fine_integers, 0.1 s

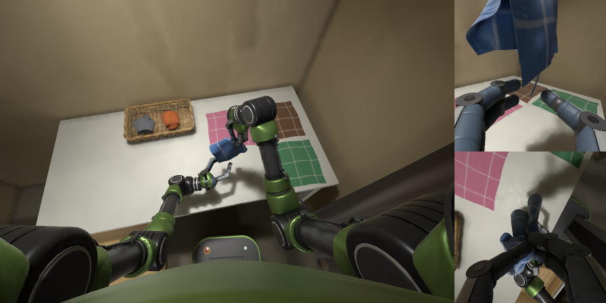R 499 -54 1154, -4 7 -100, -83 -56 0, 0, tips 0 -6 142, 12 7 145, -12 6 145. L 482 -16 986, 67 -74 8, -74 -67 0, 27, tips 0 23 145, 12 -21 146, -12 -22 146. Base. Head -3 62. Camera 98 -3 1814, 47 -2 -88, -5 -100 0
49852,-5369,115431,-27368,14527,1055,0,0,-598,14221,1151,676,14491,-1151,645,14481,48214,-1624,98599,16429,-7325,17859,2721,0,2278,14532,1152,-2118,14647,-1151,-2188,14645,0,0,0,-523,10822

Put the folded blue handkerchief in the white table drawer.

49855,-5369,115431,-27367,14528,1056,0,0,259,13798,1152,-99,14162,-1152,-93,14146,48410,-1713,98731,16430,-7326,17858,2792,0,2346,14511,1151,-2155,14657,-1151,-2234,14668,-3,-1,-1,-530,10817
